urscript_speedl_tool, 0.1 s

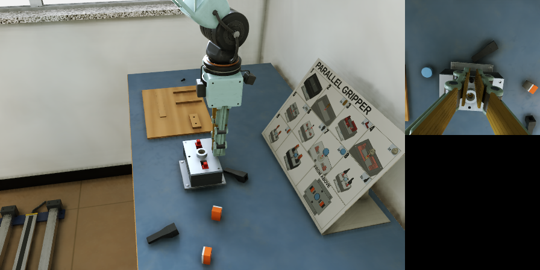R 50 613 760, 0 100 0, 13 0 -99, 13. Camera 710, 1 60 80, 100 -1 0

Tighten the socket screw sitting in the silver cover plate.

speedl(in_tool([-0.003, -0.019, 0.001, 0.00, 0.00, -1.61]), a=5)
rq_move(237)
